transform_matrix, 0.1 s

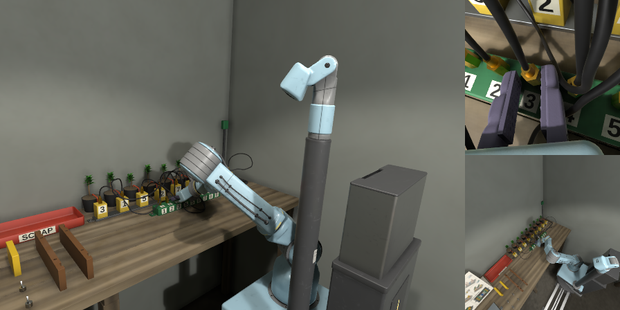R 611 88 49, 78 37 -51, 43 -91 0, 20. Base. Camera -342 725 510, 68 -69 -23, -70 -71 5
matrix: 0.459 0.425 0.780 0.611 0.212 -0.905 0.369 0.088 0.863 -0.004 -0.505 0.049; gripper: 0.020
base: 0.000 0.000 0.000

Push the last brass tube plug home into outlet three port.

matrix: 0.459 0.428 0.779 0.612 0.213 -0.904 0.371 0.088 0.863 -0.004 -0.506 0.069
